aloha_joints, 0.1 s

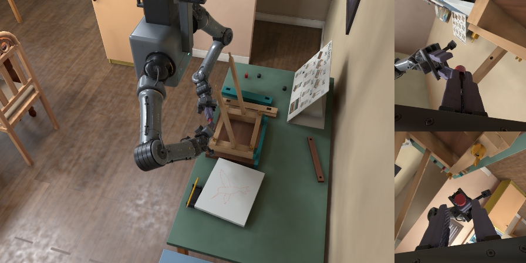R joints 66 73 -125 128 -3 19 -18, 231 -108 175, -1 92 -38, -64 -30 -71, 36. L joints 30 43 -120 115 47 12 39, 217 -33 156, 42 -91 1, 88 40 -25, 7. Torso joints 474. Base. Camera 528 -1223 1464, -20 63 -75, 96 28 -2
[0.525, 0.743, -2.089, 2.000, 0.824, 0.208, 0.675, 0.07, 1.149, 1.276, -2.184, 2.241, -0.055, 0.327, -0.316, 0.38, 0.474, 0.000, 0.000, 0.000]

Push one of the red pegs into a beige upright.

[0.527, 0.746, -2.090, 2.002, 0.823, 0.209, 0.675, 0.00, 1.141, 1.260, -2.181, 2.241, -0.045, 0.313, -0.312, 0.38, 0.474, 0.000, 0.000, 0.000]
